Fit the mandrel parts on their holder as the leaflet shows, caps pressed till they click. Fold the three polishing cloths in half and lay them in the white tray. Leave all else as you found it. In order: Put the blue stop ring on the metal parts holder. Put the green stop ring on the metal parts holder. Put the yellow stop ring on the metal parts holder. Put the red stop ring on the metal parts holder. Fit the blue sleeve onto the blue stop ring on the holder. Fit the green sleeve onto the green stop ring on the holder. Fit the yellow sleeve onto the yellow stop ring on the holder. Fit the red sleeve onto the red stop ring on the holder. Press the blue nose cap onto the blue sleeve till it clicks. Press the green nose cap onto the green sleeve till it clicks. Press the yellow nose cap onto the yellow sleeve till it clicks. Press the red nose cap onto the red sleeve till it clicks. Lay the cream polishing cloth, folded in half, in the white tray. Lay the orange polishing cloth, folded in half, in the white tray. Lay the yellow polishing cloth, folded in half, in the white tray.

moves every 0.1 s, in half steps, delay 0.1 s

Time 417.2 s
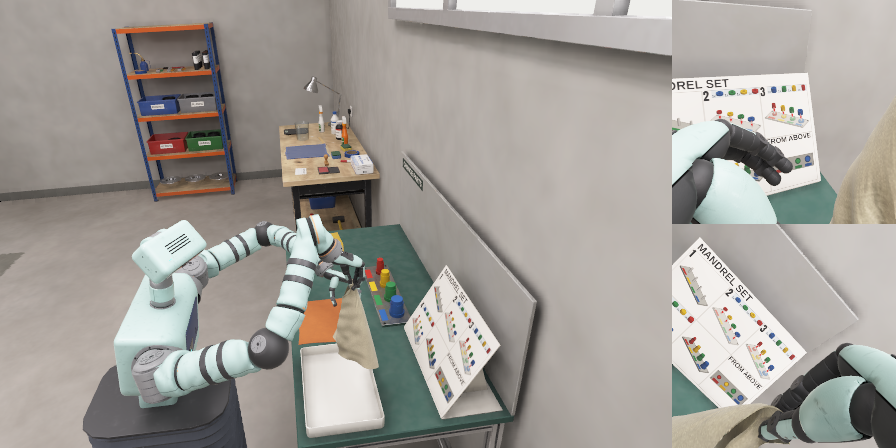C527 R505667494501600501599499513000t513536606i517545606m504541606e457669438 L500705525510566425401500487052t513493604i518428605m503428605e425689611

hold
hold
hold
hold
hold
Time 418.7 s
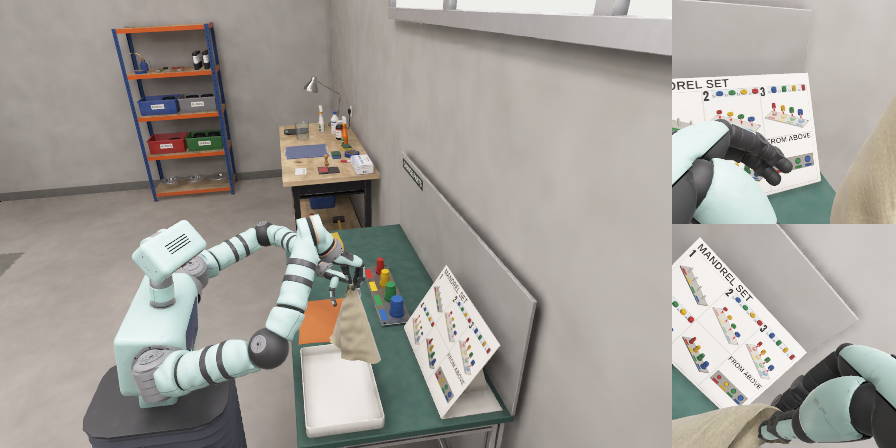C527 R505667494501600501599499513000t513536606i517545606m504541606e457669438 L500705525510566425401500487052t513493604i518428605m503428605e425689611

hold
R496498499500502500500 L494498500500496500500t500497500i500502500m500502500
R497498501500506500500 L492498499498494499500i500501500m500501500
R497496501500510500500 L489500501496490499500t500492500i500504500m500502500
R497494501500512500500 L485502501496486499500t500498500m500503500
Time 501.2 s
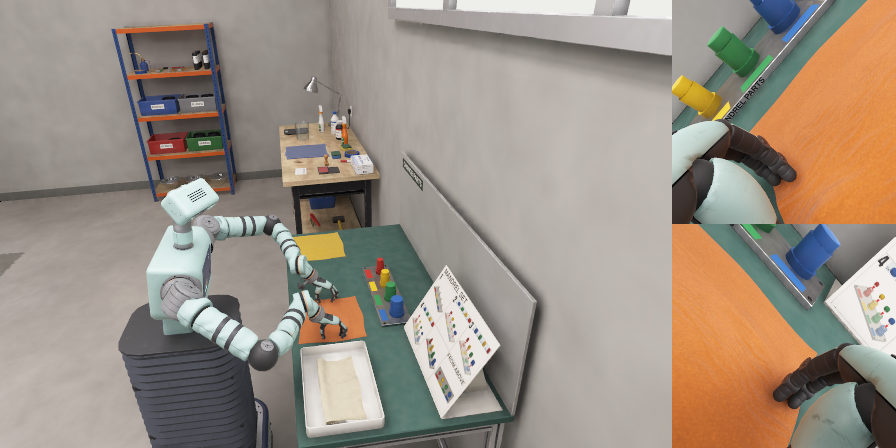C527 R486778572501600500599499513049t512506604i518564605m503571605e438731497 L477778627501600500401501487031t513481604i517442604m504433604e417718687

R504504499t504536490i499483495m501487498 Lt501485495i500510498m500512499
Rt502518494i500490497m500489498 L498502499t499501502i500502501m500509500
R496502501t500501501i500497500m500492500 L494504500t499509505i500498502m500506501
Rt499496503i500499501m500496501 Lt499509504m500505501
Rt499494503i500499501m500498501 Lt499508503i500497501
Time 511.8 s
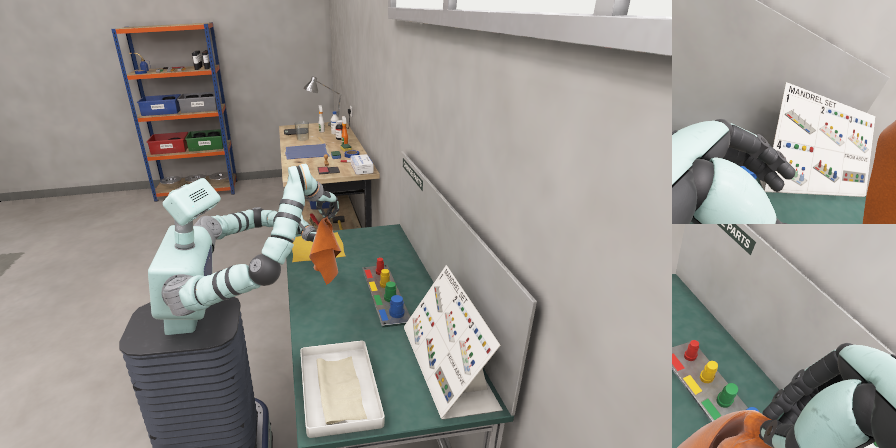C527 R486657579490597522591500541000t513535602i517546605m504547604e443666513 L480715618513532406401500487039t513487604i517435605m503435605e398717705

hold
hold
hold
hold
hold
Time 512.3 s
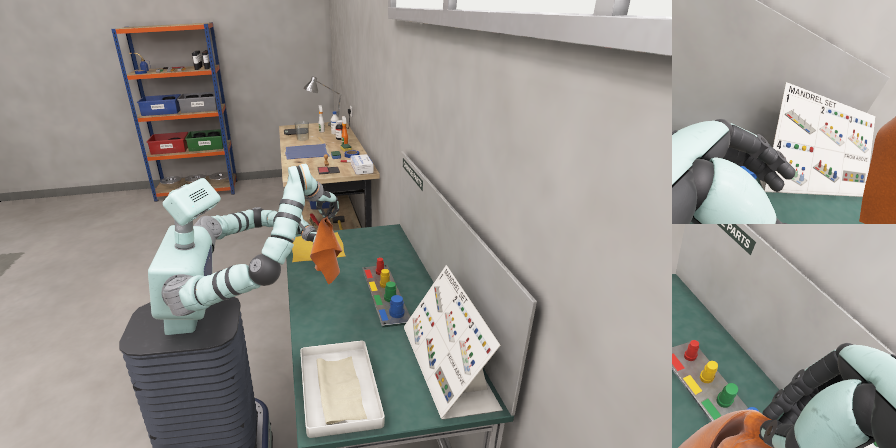C527 R486657579490597522591500541000t513535602i517546605m504547604e443666513 L480715618513532406401500487039t513487604i517435605m503435605e398717705

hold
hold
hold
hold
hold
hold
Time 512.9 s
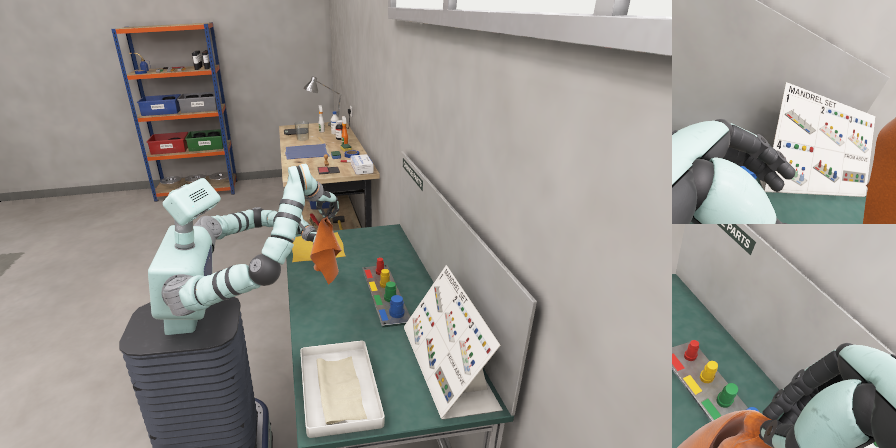C527 R486657579490597522591500541000t513535602i517546605m504547604e443666513 L480715618513532406401500487039t513487604i517435605m503435605e398717705

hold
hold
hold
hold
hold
R496498499500496500500 L499498497498502499500
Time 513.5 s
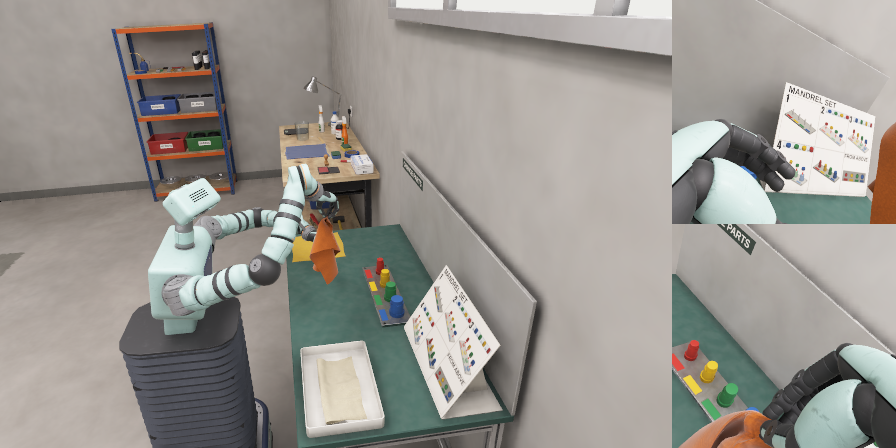C527 R486657579490597522591500541000t513535602i517546605m504547604e443666513 L480715618513532406401500487039t513487604i517435605m503435605e398717705

R496498499500492500500 L499500496
R498500499502490501500 L497502495496504501500
R498500499502488501500 L497504495496506501500
R498500499500484500500 L497504495494506500500e505496497
R496502499500482500500 L496504492494508500500
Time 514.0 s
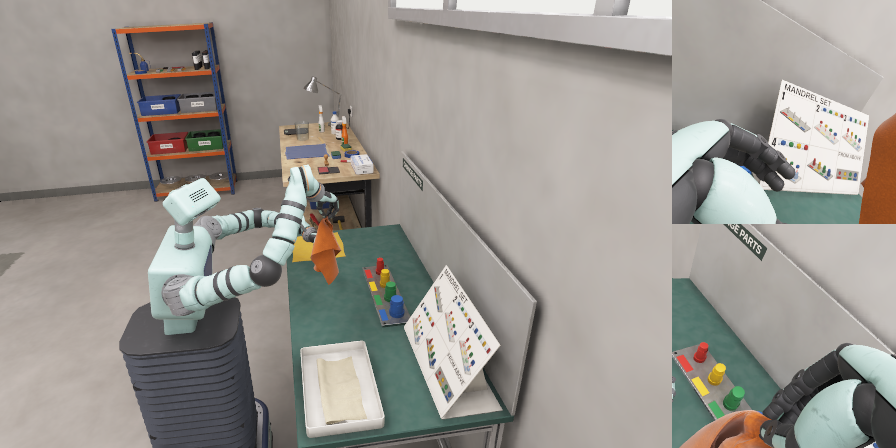C527 R486657579488597522588500548000t513535602i517546605m504547604e443667513 L480716618510529405401500490039t513487604i517435605m503435605e398717705

R496502501500480500500 L496504492494508500500
R496500501501480498500 L498504493494508500500
R497500501501482498500 L498506493493508502500
R497502501500482500500 L498506493493506502500
R496502501500482500500 L498506493494506500500
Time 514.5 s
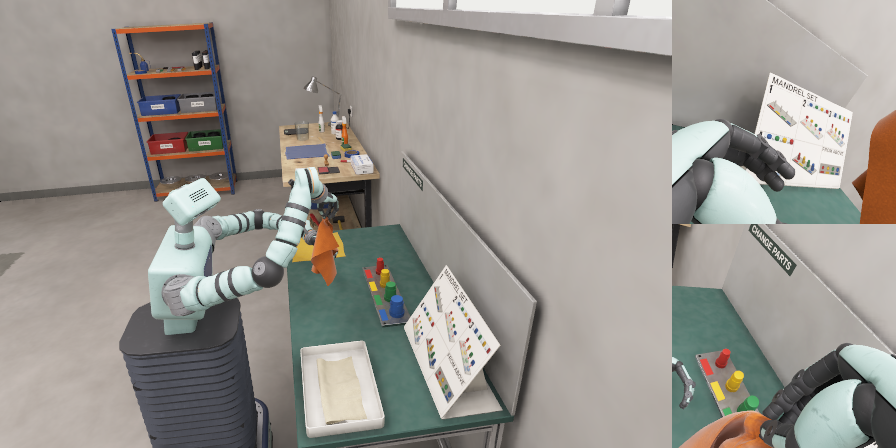C527 R485658580485597519578499563000t513535602i517546605m504547604e444669515 L480717616502523403400498497039t513487604i517435605m503435605e399719704

R496500499500482500500 L496504492494508500500
R496500501500480500500 L496504492494508500500
R497500501500480500500 L496504492492508499500
R497502501500482500500 L498506493492508499500
R496502501500482500500 L498506493494508500500
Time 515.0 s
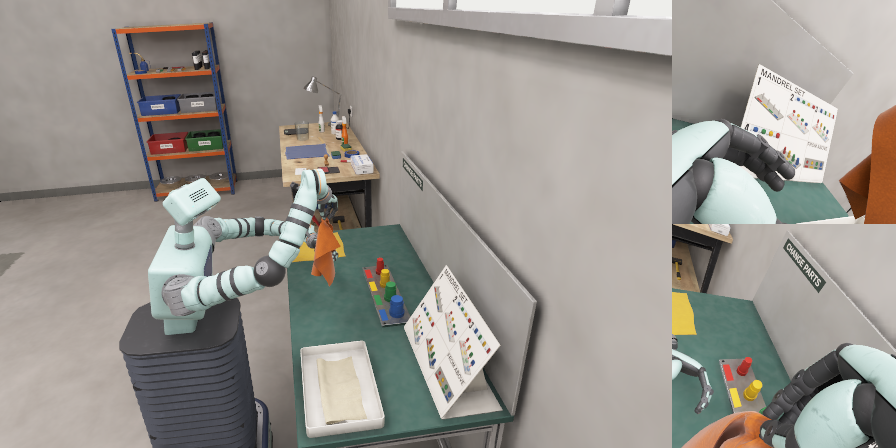C527 R485659580481597516565500576000t513535602i517546605m504547604e445670518 L480720615495516401400498505039t513487604i517435605m503435605e399727700

R496502499500482500500 L498506493493506502500
R496500499500482500500 L498504493494506500500
R496500501500480500500 L498504493494508500500
R496500501500480500500 L496506494492508499500
R496502501500482500500 L497504495492508499500
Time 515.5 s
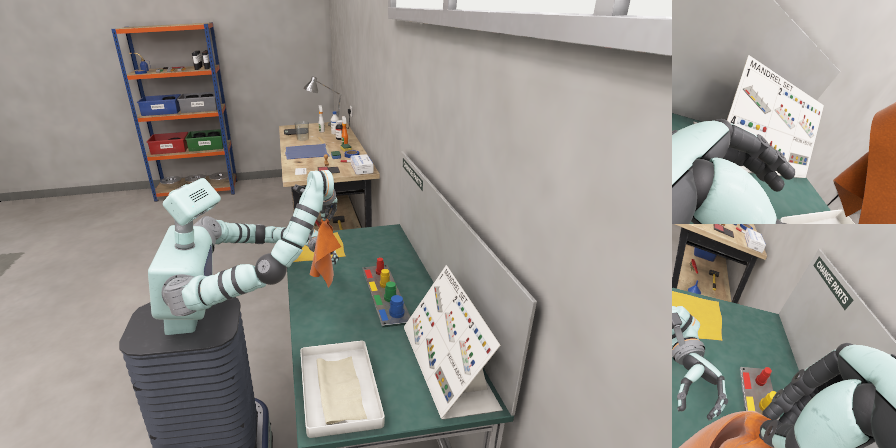C527 R485660581478597512550500587000t513535602i517546605m504547604e446670521 L479722613488510401401498512039t513487604i517435605m503435605e400735696

R496502501500482500500 L498506493493508502500
R496500501500482500500 L499506491493506502500
R496500501501482498500 L496504492494506500500
R496502501501482498500 L496504492494508500500
R496502501500482500500 L498506493494508500500
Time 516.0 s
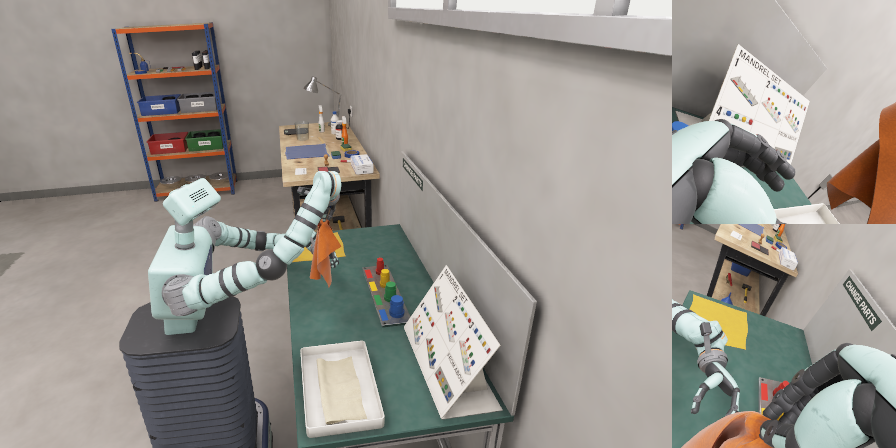C527 R485661581477597509534500594000t513535602i517546605m504547604e445669525 L479724612481503402402498519039t513487604i517435605m503435605e400741691

R496500501500480500500 L498506493494508500500
R496500501500480500500 L498506493494508500500
R496502501500482500500 L498504493494506500500
R496502501500482500500 L498504493494506500500
R494500500500484500500 L497504495494506500500
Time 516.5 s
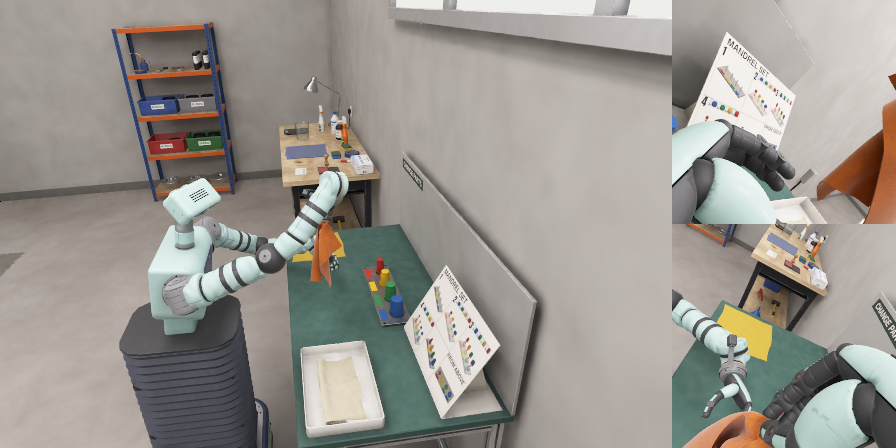C527 R485662582475597505516500599000t513535602i517546605m504547604e444666530 L479726610474496404404499526039t513487604i517435605m503435605e402745686

R494500500499486497500 L497502495494506500500
R494500498499490497500 L497502495496504501500
R494500498500492500500 L497500495497504501500
hold
hold
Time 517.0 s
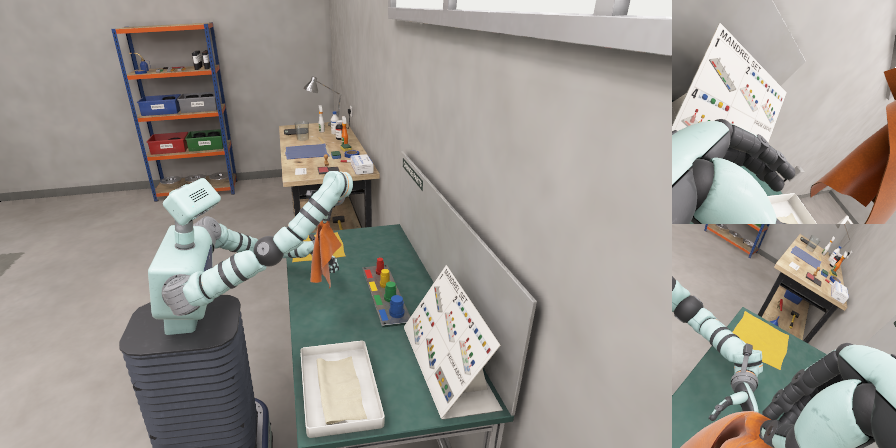C527 R484663582475597501504500600000t513535602i517546605m504547604e442663535 L479727609469492405405500531039t513487604i517435605m503435605e402747683

hold
hold
hold
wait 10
R492498498
hold
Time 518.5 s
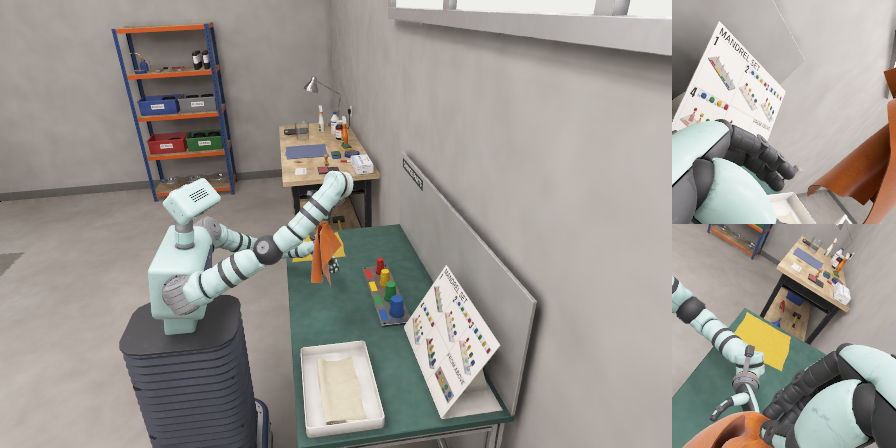C527 R484663582475597501504500600000t513535602i517546605m504547604e442663536 L479727609469491405405500532039t513487604i517435605m503435605e402747683

hold
R495500496
hold
hold
hold
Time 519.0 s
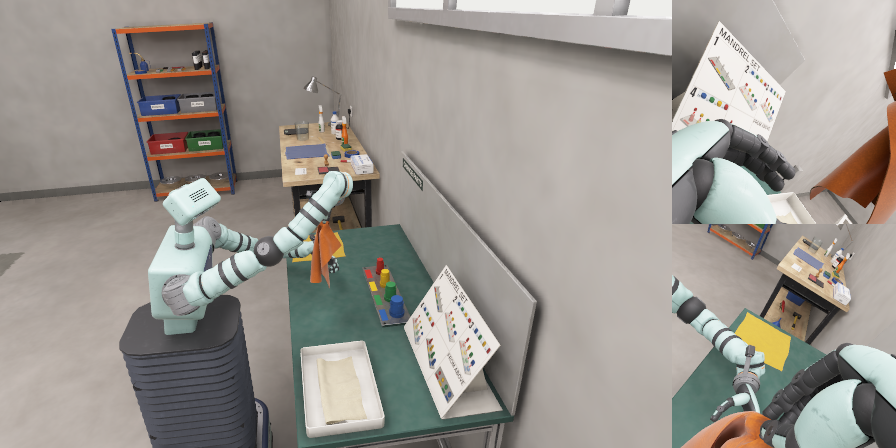C527 R484663582475597501504500600000t513535602i517546605m504547604e443664535 L479727609469491405405500532039t513487604i517435605m503435605e402747683

hold
L496496494t500495500i500505500m500505500
L493496489497500501500t500492499m500503499
L491496482493498502500t500498500i500502500m500502500
L490494478491498501500t500496500i500503500m500502500
L488494473491500501500t501486497i500510498m500506499
L486494470491500503500t500498500i500503500m500501500
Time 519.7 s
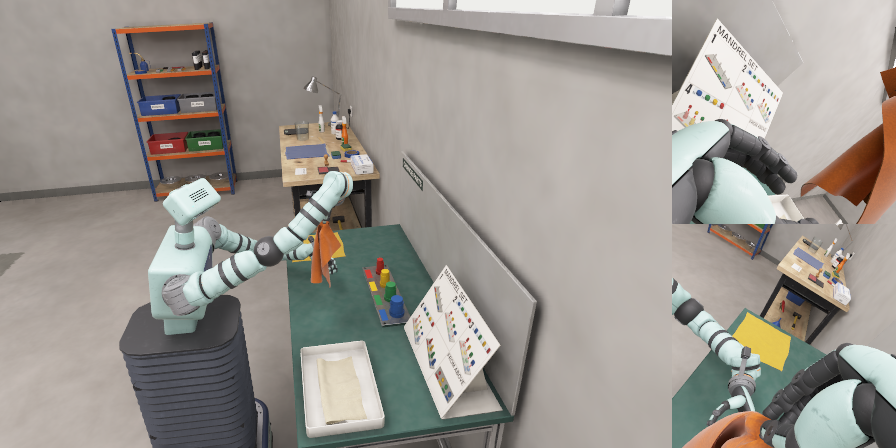C527 R484663582475597501504500600000t513535602i517546605m504547604e443664535 L477727606470487406405500531031t513482604i517439605m503438605e402749681

L485494468491498503500t500503501i500498500
L485494468491498503500t499508502m500498501
L486494470489498503500
L486494470489500503500
L486492470491500501500
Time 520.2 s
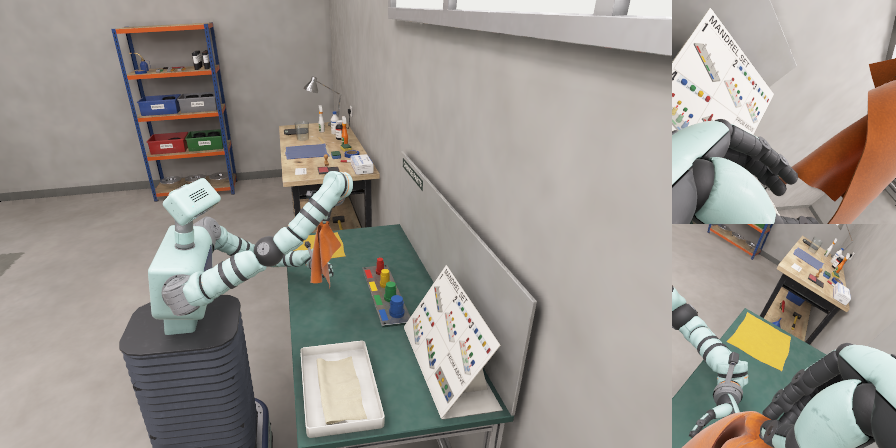C527 R484663582475597501504500600000t513535602i517546605m504547604e443664535 L474726598471477407404500530029t513481605i517440605m503439606e400754676

L487492468
L487492468497500501500
L486490470
L488488473e509494499
L490490478
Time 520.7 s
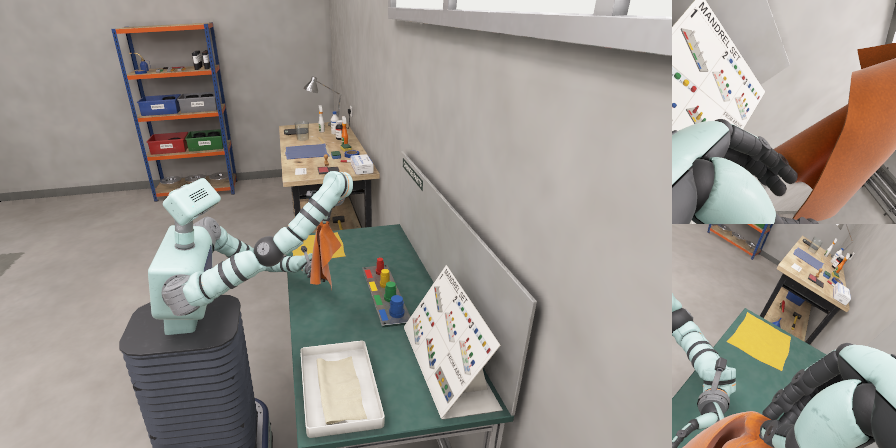C527 R484663582475597501504500600000t513535602i517546605m504547604e443664535 L471724590472472408404500530030t513482605i517439605m503439606e400756673

L493492483
L494494487
hold
L497496497
hold
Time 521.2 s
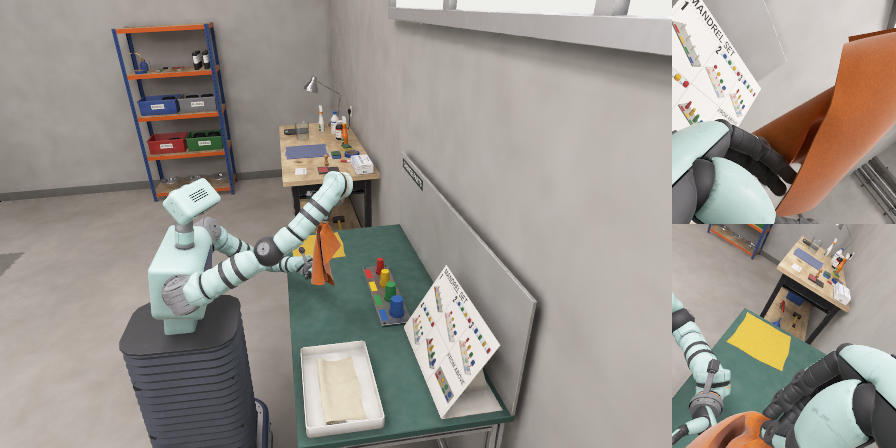C527 R484663582475597501504500600000t513535602i517546605m504547604e443664535 L470723586471473408405500530030t513482605i517439605m503439606e401755672

hold
hold
hold
L497498501
hold
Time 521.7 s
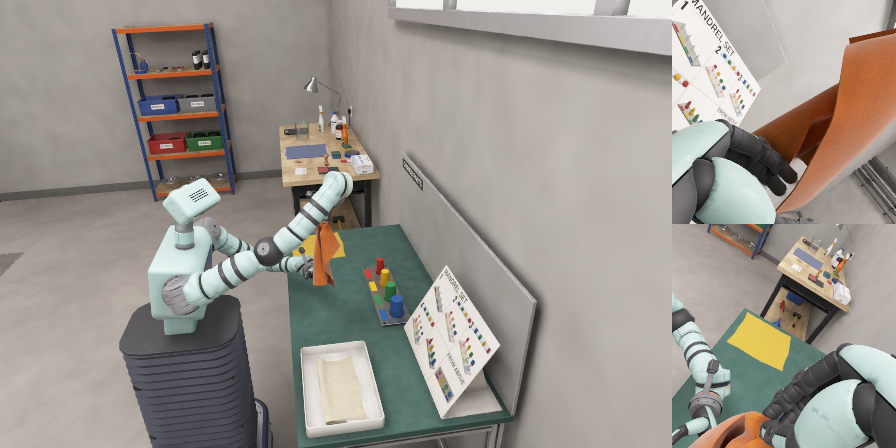C527 R484663582475597501504500600000t513535602i517546605m504547604e443664535 L470723586471473408405500530030t513482605i517439605m503439606e401755672

hold
hold
hold
hold
hold
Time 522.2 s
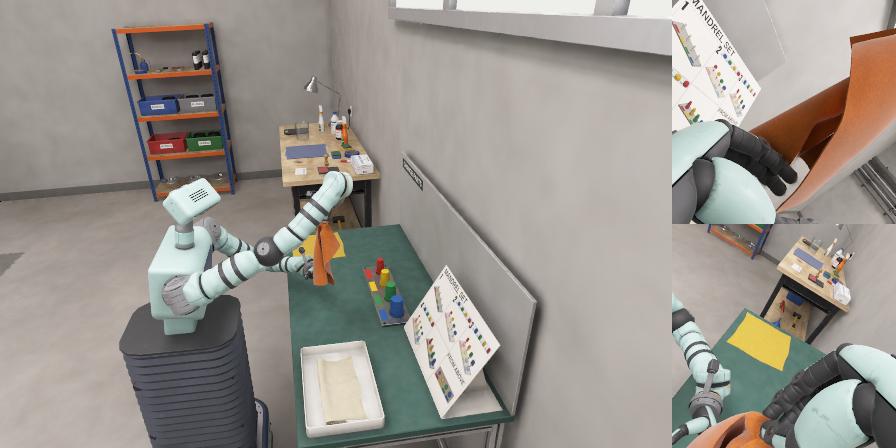C527 R484663582475597501504500600000t513535602i517546605m504547604e443664535 L470723586471473408404500530030t513482605i517439605m503439606e401755672

hold
hold
hold
hold
hold
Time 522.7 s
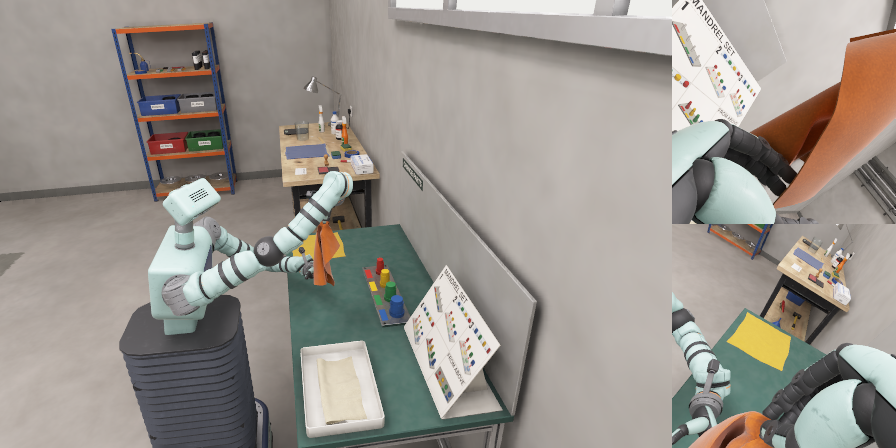C527 R484663582475597501504500600000t513535602i517546605m504547604e443664535 L470723586471473408405500530030t513482605i517439605m503439606e401755672

hold
hold
hold
hold
hold
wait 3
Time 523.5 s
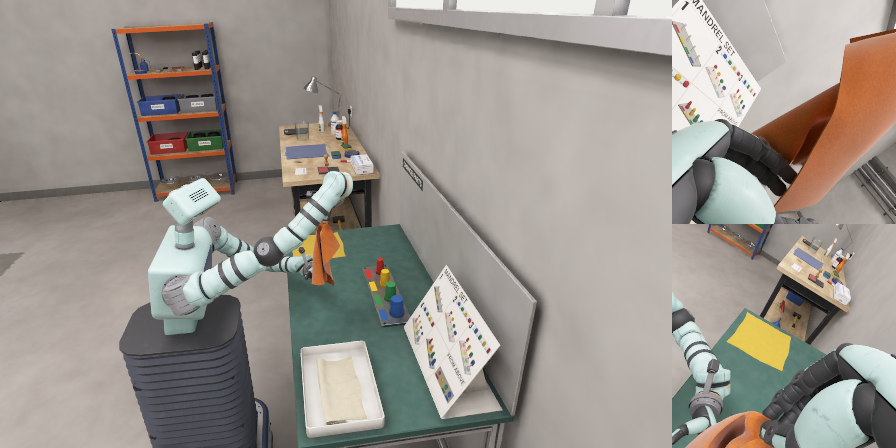C527 R484663582475597501504500600000t513535602i517546605m504547604e443664535 L470723586471473408405500530030t513482605i517439605m503439606e401755672

hold
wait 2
Lt500493500i500504501m500506500
hold
Li500505500m500506500
Lt500495500i500507500m500506500
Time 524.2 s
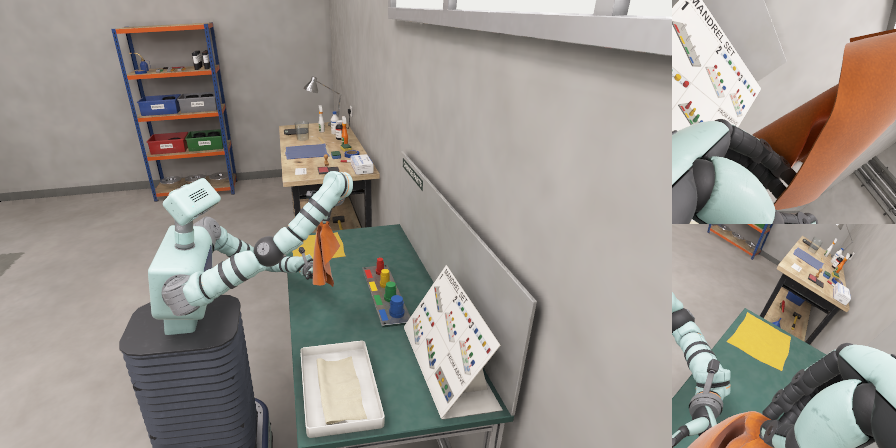C527 R484663582475597501504500600000t513535602i517546605m504547604e443664535 L470723586471473408405500530021t513477605i517442606m503444606e401755672

Lt500495500i500507500m500506500
Lt500495500i500506500m500506500
Lt500495499i500507499m500506499
Lt500495500i500507500m500506500
Lt500495500i500506500m500506500
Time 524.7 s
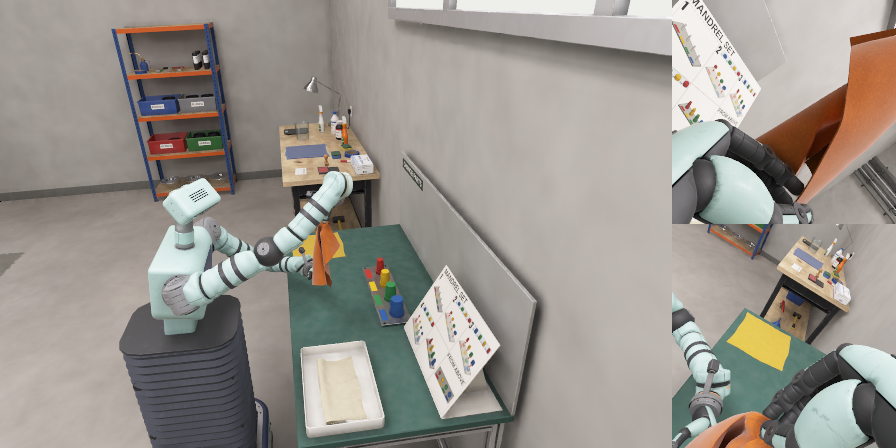C527 R484663582475597501504500600000t513535602i517546605m504547604e443664535 L470723586471473408405500530005t513470604i517452606m503453605e401755672

Lt500496500i500506499m500505500
Lt500495500i500507498m500506499
Lt500494499i500507498m500506499
Lt500493499
Lt500493498i500505498m500501499
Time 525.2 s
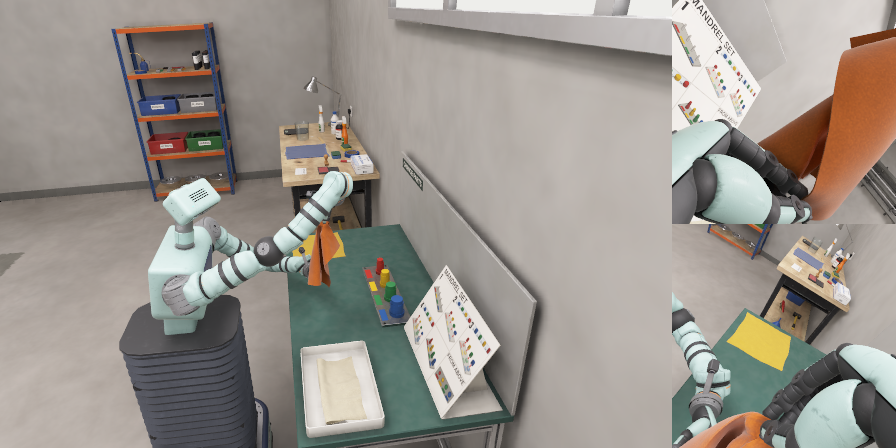C527 R484663582475597501504500600000t513535602i517546605m504547604e443664535 L470723586471473408405500530000t513468606i518456606m503460605e401755672

Lt501488496i499508497m500502499
Lt501485495i499510496m500503498
hold
hold
hold
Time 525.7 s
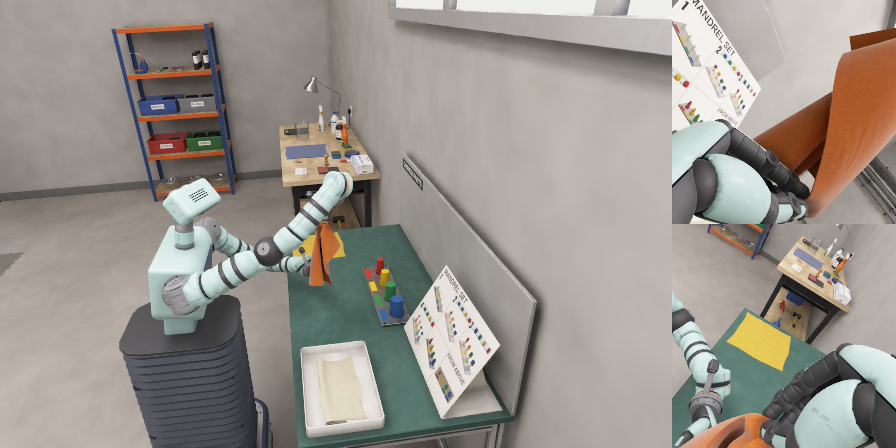C527 R484663582475597501504500600000t513535602i517546605m504547604e443664535 L470723586471473408404500530000t511464605i519457606m503462605e401755672

hold
hold
hold
hold
hold
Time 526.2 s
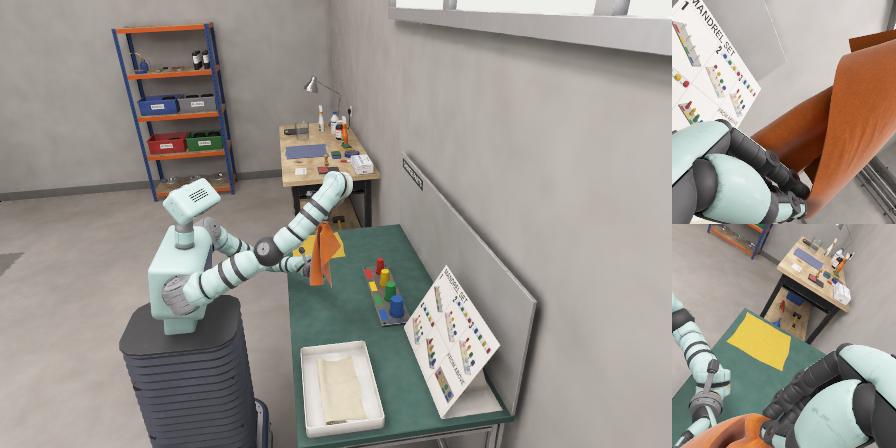C527 R484663582475597501504500600000t513535602i517546605m504547604e443664535 L470723586471473408404500530000t511464605i519457606m503462605e401755672

hold
hold
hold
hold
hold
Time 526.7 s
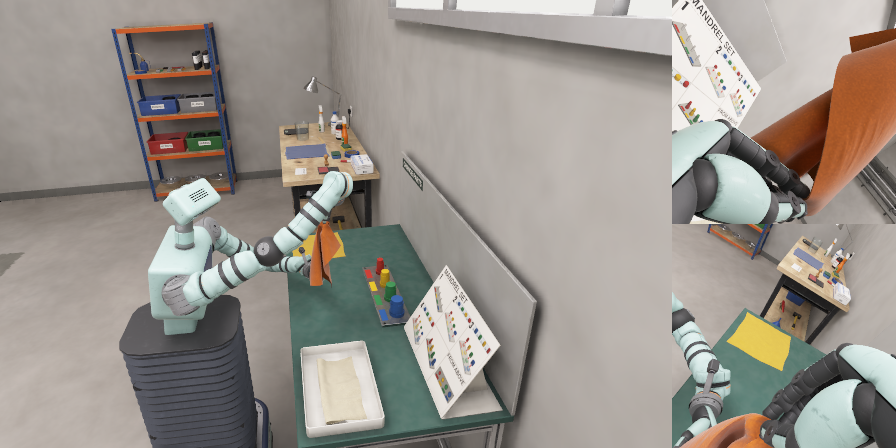C527 R484663582475597501504500600000t513535602i517546605m504547604e443664535 L470723586471473408405500530000t511464605i519457606m503462605e401755672

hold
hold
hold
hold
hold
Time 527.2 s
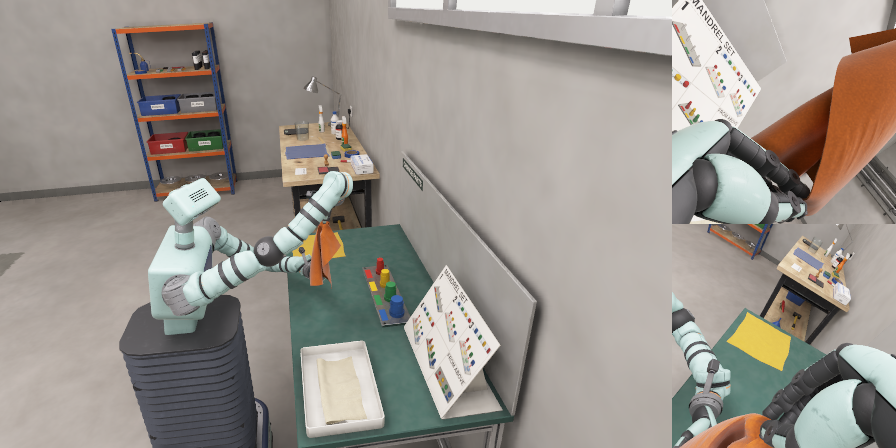C527 R484663582475597501504500600000t513535602i517546605m504547604e443664535 L470723586471473408405500530000t511464605i519457606m503462605e401755672

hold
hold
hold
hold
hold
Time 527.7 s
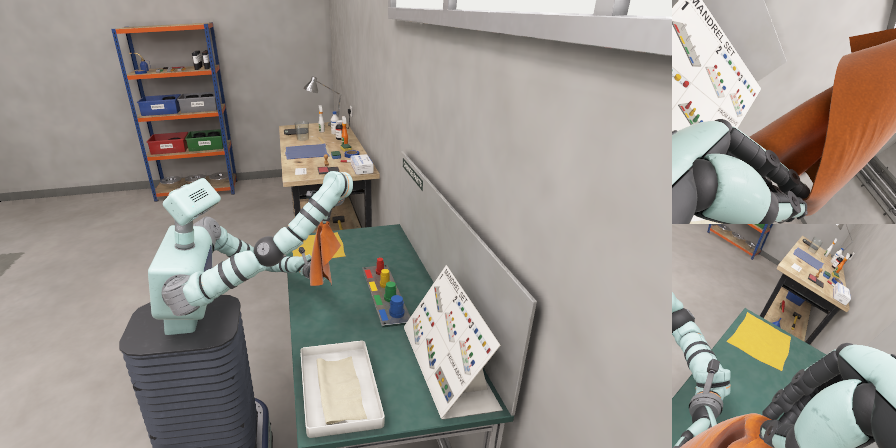C527 R484663582475597501504500600000t513535602i517546605m504547604e443664535 L470723586471473408405500530000t511464605i519457606m503462605e401755672

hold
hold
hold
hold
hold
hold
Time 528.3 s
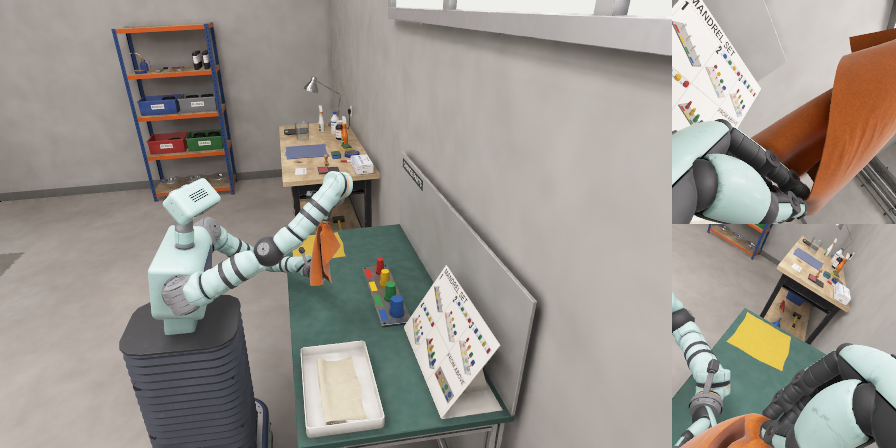C527 R484663582475597501504500600000t513535602i517546605m504547604e443664535 L470723586471473408405500530000t511464605i519457606m503462605e401755672

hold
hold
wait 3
Lt502493497i498505498m501500499
Lt502504499i499495500m500491501
Lt501514500i499485501m500486501
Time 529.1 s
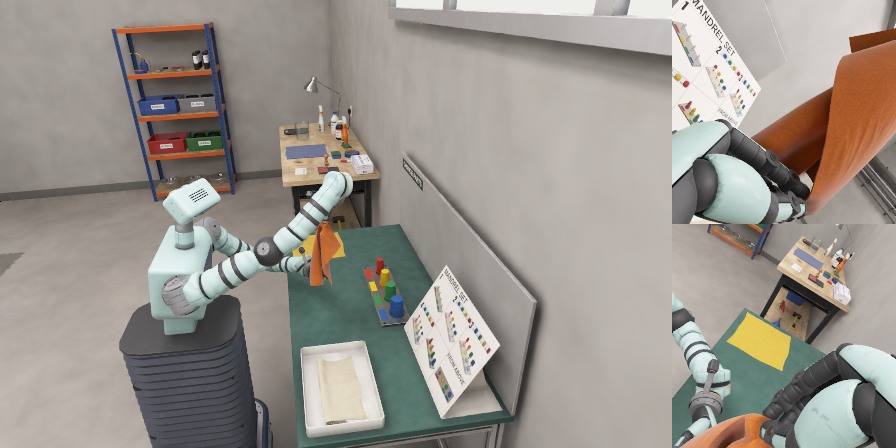C527 R484663582475597501504500600000t513535602i517546605m504547604e443664535 L470723586471473408405500530000t511464605i519457606m503461605e401755672

Lt501516500i499484500m499483501
Lt501515500i499487499m500487500
Lt500507500i499495499m501492500
hold
hold
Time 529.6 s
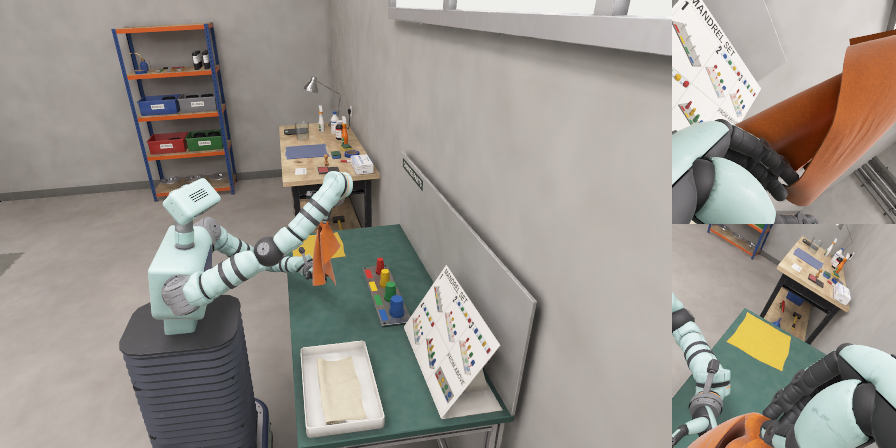C527 R484663582475597501504500600000t513535602i517546605m504547604e443664535 L470723586471473408404500530025t513480604i518441605m503443605e401755672

hold
hold
hold
hold
hold
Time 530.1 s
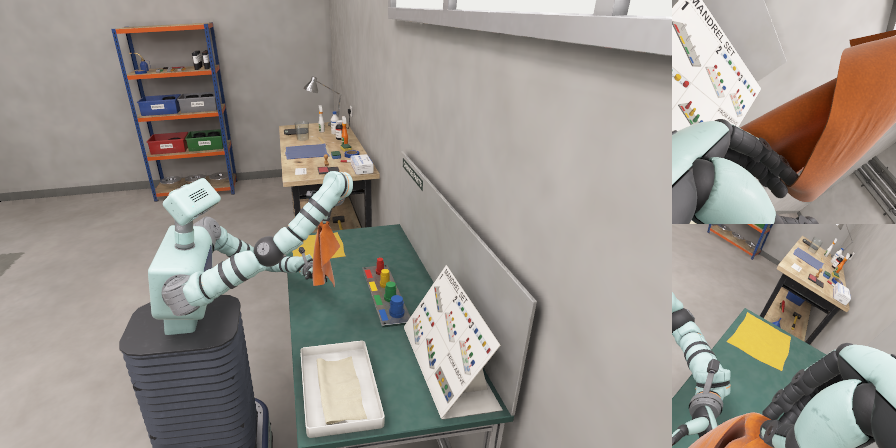C527 R484663582475597501504500600000t513535602i517546605m504547604e443664535 L470723586471473408405500530026t513480604i517441605m504441605e401755672

hold
hold
L497496495
L499494491
L499492489
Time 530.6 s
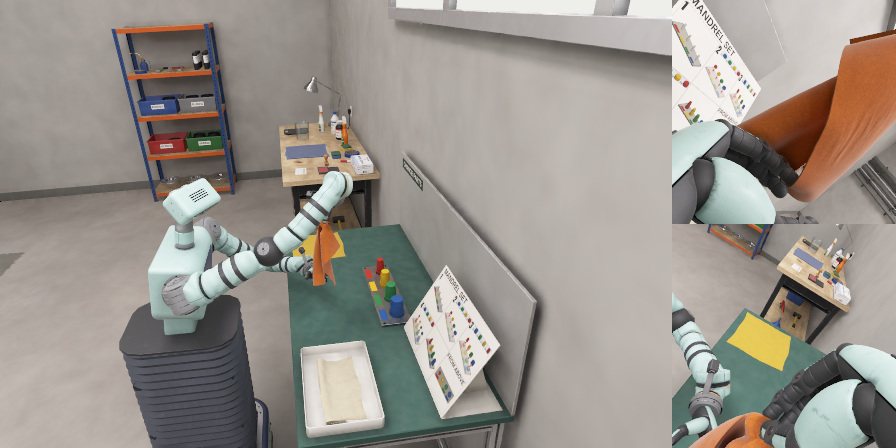C527 R484663582475597501504500600000t513535602i517546605m504547604e443664535 L470723585471473408404500530026t513480604i517441605m504441605e401755672

L499492489
hold
L497496497
hold
hold
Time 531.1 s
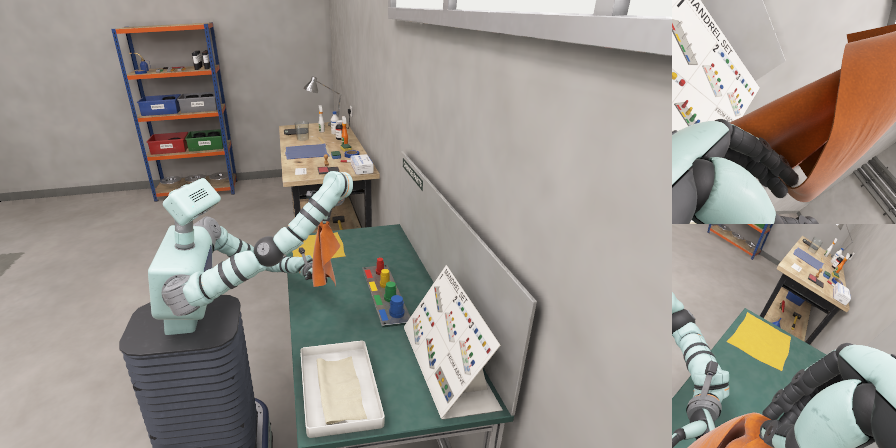C527 R484663582475597501504500600000t513535602i517546605m504547604e443664535 L470722583471473408405500530026t513480604i517441605m504441605e402755672

hold
hold
hold
hold
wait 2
L499502508t500505500i500495500m500495500
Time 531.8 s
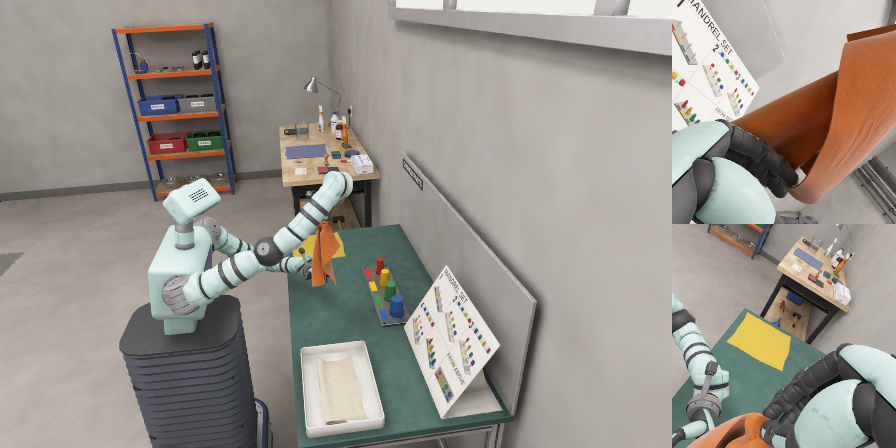C527 R484663582475597501504500600000t513535602i517546605m504547604e443664535 L470722584471473408405500530026t513480604i517441605m504441605e402755672

L501506515
L503506518
L503506518
L503508516
L503508516
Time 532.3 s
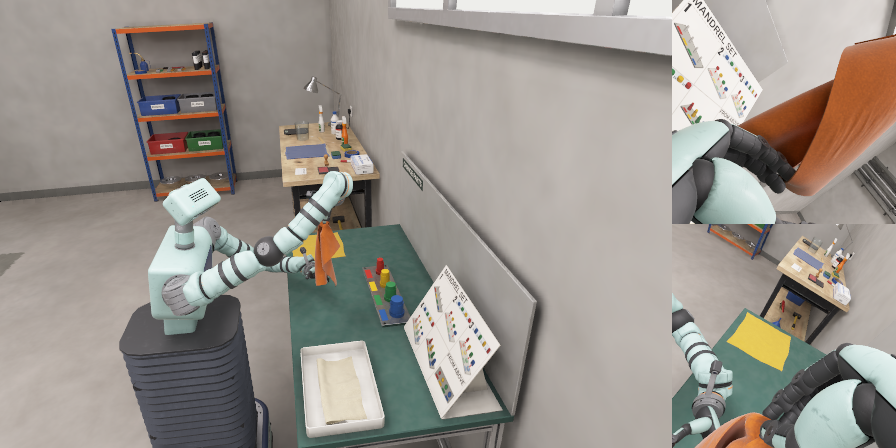C527 R484663582475597501504500600000t513535602i517546605m504547604e443664535 L471724587471473408405500530036t512485604i517436605m504437606e401756672

L503506516
L501504515
L499502508
Li501500500
L498498499
